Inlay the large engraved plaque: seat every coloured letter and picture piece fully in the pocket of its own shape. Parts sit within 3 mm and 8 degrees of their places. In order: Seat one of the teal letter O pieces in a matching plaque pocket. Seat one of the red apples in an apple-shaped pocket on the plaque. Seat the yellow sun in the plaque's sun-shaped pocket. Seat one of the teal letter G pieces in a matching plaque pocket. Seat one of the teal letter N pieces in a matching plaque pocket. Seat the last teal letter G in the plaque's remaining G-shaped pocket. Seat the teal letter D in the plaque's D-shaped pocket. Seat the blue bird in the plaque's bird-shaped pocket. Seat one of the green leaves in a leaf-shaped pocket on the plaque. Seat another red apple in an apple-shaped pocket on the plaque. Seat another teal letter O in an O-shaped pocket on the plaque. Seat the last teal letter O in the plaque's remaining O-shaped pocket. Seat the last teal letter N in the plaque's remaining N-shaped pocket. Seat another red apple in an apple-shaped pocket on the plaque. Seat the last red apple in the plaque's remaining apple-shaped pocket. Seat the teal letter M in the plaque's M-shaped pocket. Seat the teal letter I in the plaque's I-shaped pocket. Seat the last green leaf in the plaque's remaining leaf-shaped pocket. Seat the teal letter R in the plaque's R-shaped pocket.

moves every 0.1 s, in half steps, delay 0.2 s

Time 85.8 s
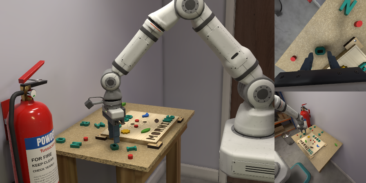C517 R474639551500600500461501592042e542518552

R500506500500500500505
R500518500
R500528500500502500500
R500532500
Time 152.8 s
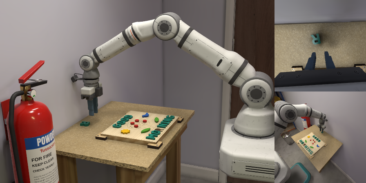C517 R444635611501600500530500595025e524545582

R494510501
hold
hold
hold
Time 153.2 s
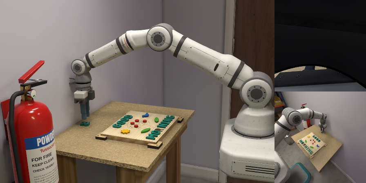C517 R440638611500600500524500597025e522549582

hold
R500500500500500500514
hold
hold
hold
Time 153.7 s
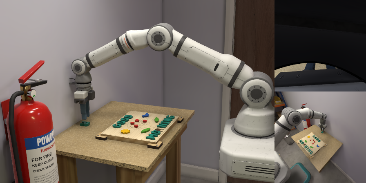C517 R440638611500600500524500597032e522549582

R500500500
R500512500
R500524500
R500532500
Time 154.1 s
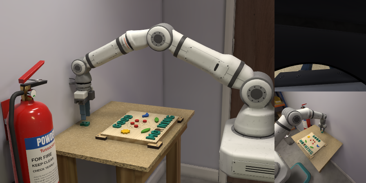C517 R440638611500600500524500597039e522549582

R500530500
R502520499
hold
hold
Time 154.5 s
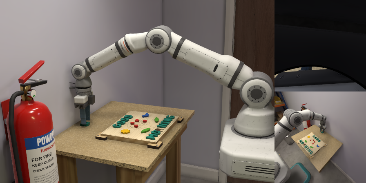C517 R440644612500600500524500597039e521552582

hold
hold
R500500500500500500461
hold
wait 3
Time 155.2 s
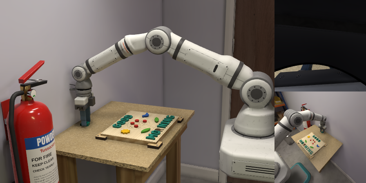C517 R440645611500600500524500597038e520552582

hold
R502498499
R504490498500494500500
R507484497500486500500
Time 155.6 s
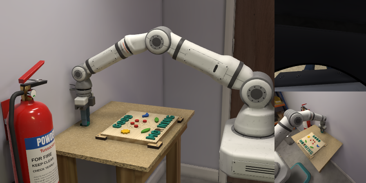C517 R440645611500600500524500597027e520552582

R518484492500470500500
R529490485500452500500
R538494482500438500500
R541498480499432498500
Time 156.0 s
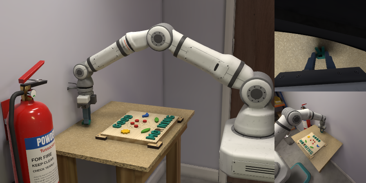C517 R442643610500600500509500600027e522549582

R540500481499436498500
R534502483500442500500
R525504487500458500500
R517508493500474500500
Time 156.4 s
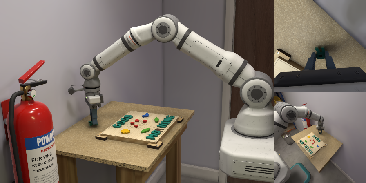C517 R451643606500600500459500591027e527539579

R507506497499488498500
hold
R500500500500500500500
hold
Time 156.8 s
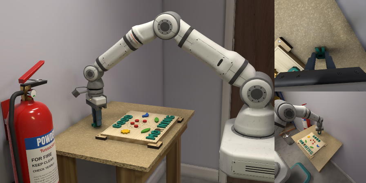C517 R453644605501600499449501586027e528538579

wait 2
R500504500
R500508500
R502510499
R502506499
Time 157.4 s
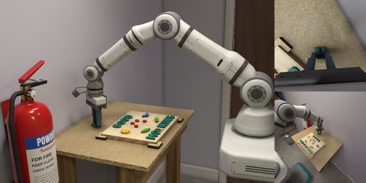C517 R453644605500600500449501586027e528538579

R500500500
hold
hold
hold
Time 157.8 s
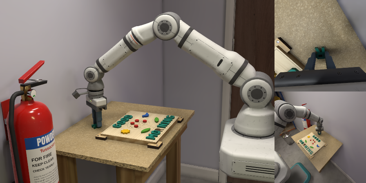C517 R453645605500600500449500586027e527539579

hold
hold
R502500499500500500516
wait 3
R500498500
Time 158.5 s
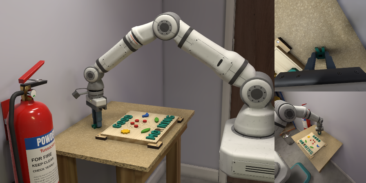C517 R453645605500600500449500586032e528538579

hold
hold
R500490500
R500474500
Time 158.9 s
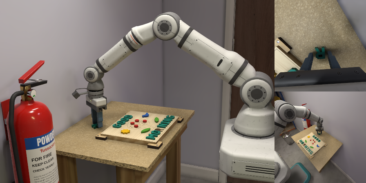C517 R453645605500600500449501586043e528538579

R500458500500514500500
R500450500500538500500
R498456501500558500500
R497470499500568500500
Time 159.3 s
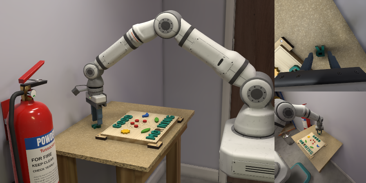C517 R453639605500600499455501589043e530535578

R497486499500572500500
R497494499500574500500
R498498501500574500500
R497500499500574500500
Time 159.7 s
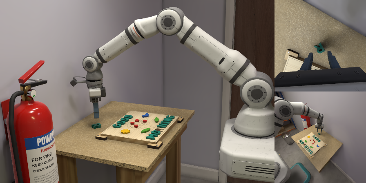C517 R453634605500600500502500600043e531534578

R497500499500574500500
R499502498500576500500
R500506500500572500500
R500510500500568500500
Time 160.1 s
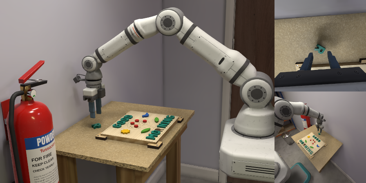C517 R452634605500600500547500588043e530534578

R498516501500552500500
R500522500500534500500
R500520500500516500500
R500508500501506502500
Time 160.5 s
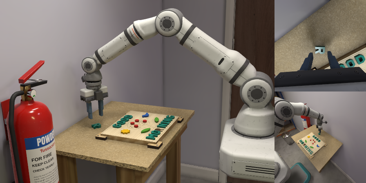C517 R452636605501600500582500558043e529535578

R500500500
hold
R500500500500500500504
R502508499
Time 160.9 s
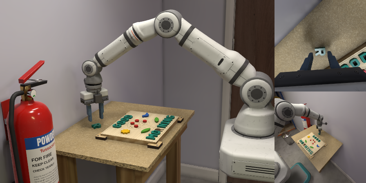C517 R452638605500600500586500551043e529536578

R503520497
R503530497
R500532500
R501524502
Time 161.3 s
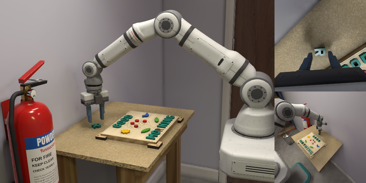C517 R452640605500600500586500551047e528537578

R500512500
hold
hold
R500498500500500500460
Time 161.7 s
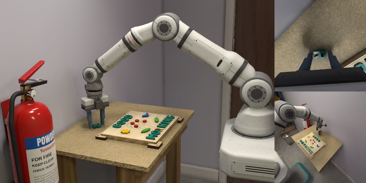C517 R452645604500600500586500551047e527539579

R501498502500500500460
R500498500500500500460
hold
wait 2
R503500501500500500460
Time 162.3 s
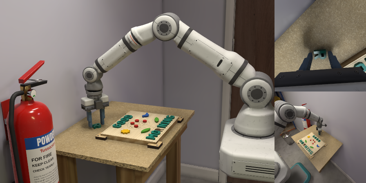C517 R452645604500600500586500551040e527539579

hold
R500500500
R500490500
R502474499500498500500
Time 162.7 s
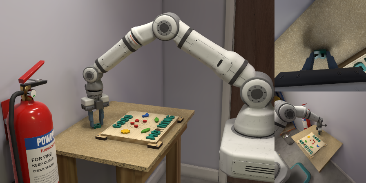C517 R452645604500600500586500551035e527539579

R517456493500484500500
R541446484500462500500
R563454475500442500500
R577472471499430498500
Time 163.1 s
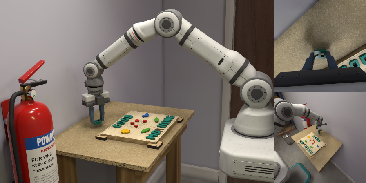C517 R456638603500600500579500562035e532532577

R581490470499424498500
R582498469499424498500
R584498468499424498500
R582498469499422498500
